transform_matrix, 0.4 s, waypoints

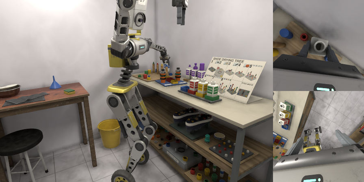R 407 -225 1295, 0 0 -100, 0 -100 0, 110. L 99 880 914, 15 51 -85, 96 -28 0, 52. Base. Camera 542 -1181 1231, -36 88 -30, 93 37 -4
right matrix: 1.000 0.000 0.001 0.407 0.000 -1.000 0.000 -0.225 0.001 0.000 -1.000 1.295; gripper: 0.110
left matrix: 0.238 0.960 0.146 0.099 0.814 -0.280 0.510 0.880 0.530 -0.002 -0.848 0.914; gripper: 0.052
base: 0.000 0.000 0.000

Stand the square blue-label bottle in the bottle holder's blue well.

left matrix: 0.272 0.946 0.175 0.141 0.803 -0.323 0.501 0.827 0.530 0.004 -0.848 1.017; gripper: 0.048
